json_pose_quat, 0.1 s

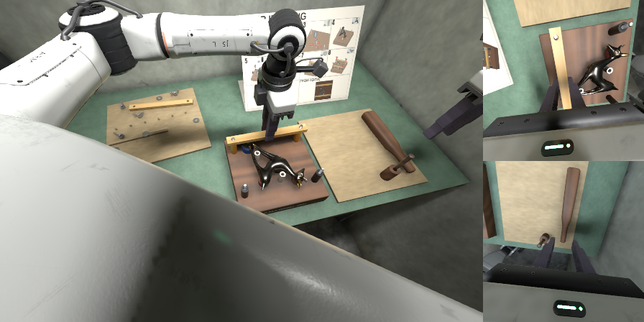R 629 -298 163, 0 0 -100, 61 -79 0, 44. L 481 108 112, 0 0 -100, -79 -61 0, 23. Base. Head 25 59. Camera 131 28 541, 46 22 -86, 42 -91 0
{"right": {"position": [0.629, -0.298, 0.163], "rotation": [0.002, 0.946, 0.324, -0.002], "gripper": 0.044}, "left": {"position": [0.481, 0.108, 0.112], "rotation": [0.001, 0.897, -0.442, 0.001], "gripper": 0.023}, "base": [0.000, 0.000, 0.000], "head": [0.436, 1.034]}

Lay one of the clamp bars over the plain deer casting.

{"left": {"rotation": [0.001, 0.896, -0.443, 0.002], "gripper": 0.039}}
